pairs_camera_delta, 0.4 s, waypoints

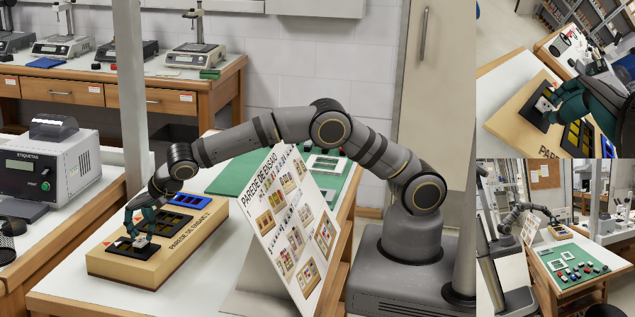R -217 171 1421, 1 94 35, -91 -14 39, 25, tips 12 21 105, 18 58 106, 3 57 106. Base. Camera 793, 0 -93 -38

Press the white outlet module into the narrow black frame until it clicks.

position x=+0 y=-2 z=+0 rotation rx=+0.0 ry=+0.0 rz=-0.1 grip=-22 thumb thumb_x=+1 thumb_y=+13 thumb_z=-2 index index_x=+0 index_y=-12 index_z=-2 middle middle_x=+0 middle_y=-11 middle_z=-2 | base forward=+0 left=+0 turn_left=+0.0
